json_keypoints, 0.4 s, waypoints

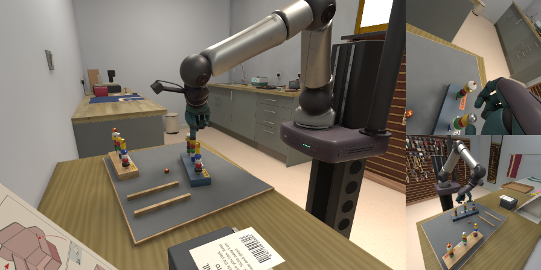R 550 30 121, 0 0 -100, -27 -96 0, 16, tips 17 25 107, 17 69 108, 7 43 74, -10 39 64, -22 40 58. Base. Camera 704 667 334, -27 -92 -30, -96 29 -2
{"arm": {"points": [550.2, 29.7, 240.9, 555.2, 46.9, 120.9, 545.6, 12.1, 120.9], "thumb": [16.9, 25.2, 106.5], "index": [16.9, 69.3, 108.0], "middle": [6.6, 43.4, 73.8], "ring": [-9.8, 39.4, 64.3], "little": [-21.8, 39.7, 57.8]}, "base": [0.0, 0.0, 0.000]}

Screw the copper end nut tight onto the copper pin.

{"arm": {"points": [550.6, 27.8, 244.2, 541.2, 43.4, 124.2, 559.9, 11.9, 124.2], "thumb": [16.7, 24.4, 106.8], "index": [16.6, 69.7, 107.9], "middle": [6.6, 43.4, 74.0], "ring": [-9.8, 40.4, 66.3], "little": [-21.8, 39.7, 58.8]}, "base": [0.0, -0.1, 0.000]}
